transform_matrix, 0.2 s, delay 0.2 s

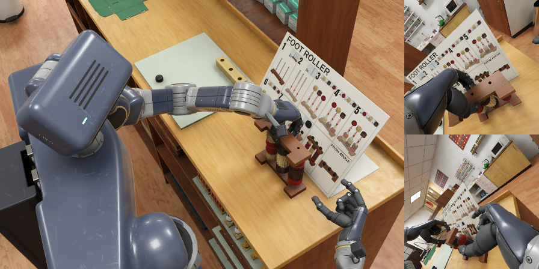R 521 -120 1022, -10 100 0, 100 10 0, 50, tips 15 3 124, 15 91 125, 6 44 75, -10 40 66, -21 39 60. L 508 82 1031, 0 0 -100, -99 -13 0, 32, tips 15 -23 124, 24 -71 125, 6 -71 125, -10 -43 56, -22 -42 51. Base. Camera 90 -535 1972, 18 60 -78, 91 -40 -10
right matrix: 0.001 0.995 -0.097 0.521 0.002 0.097 0.995 -0.120 1.000 -0.002 -0.001 1.022; gripper: 0.050; thumb: 0.015 0.003 0.124; index: 0.015 0.091 0.125; middle: 0.006 0.044 0.075; ring: -0.010 0.040 0.066; little: -0.021 0.039 0.060
left matrix: 0.130 -0.991 0.003 0.508 -0.991 -0.130 0.003 0.082 -0.003 -0.004 -1.000 1.031; gripper: 0.032; thumb: 0.015 -0.023 0.124; index: 0.024 -0.071 0.125; middle: 0.006 -0.071 0.125; ring: -0.010 -0.043 0.056; little: -0.022 -0.042 0.051
base: 0.000 0.000 0.000

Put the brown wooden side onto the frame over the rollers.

right matrix: 0.002 0.995 -0.097 0.521 0.002 0.097 0.995 -0.120 1.000 -0.002 -0.002 1.022; middle: 0.006 0.043 0.075; ring: -0.010 0.040 0.067; little: -0.021 0.039 0.059
left matrix: 0.131 -0.991 0.003 0.508 -0.991 -0.131 0.003 0.082 -0.003 -0.004 -1.000 1.025; gripper: 0.017; thumb: 0.017 -0.049 0.117; index: 0.022 -0.058 0.122; middle: 0.005 -0.058 0.120; ring: -0.010 -0.044 0.056; little: -0.021 -0.041 0.051
